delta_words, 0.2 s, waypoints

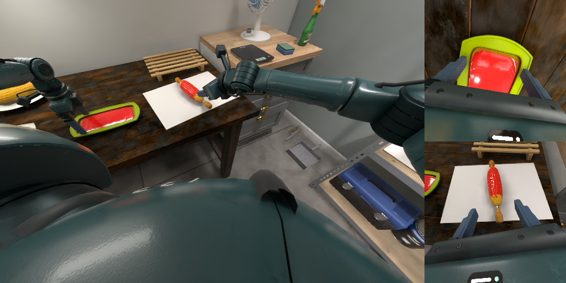R -13 306 478, -46 57 69, 75 -17 64, 75. L -525 413 410, -4 100 -2, -41 0 91, 110. Camera 442, 0 80 60, 100 0 0

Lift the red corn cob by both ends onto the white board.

R left 1 down 1 away 1 tipaway 0 L left 1 down 5 away 7 ccw 2 open 1
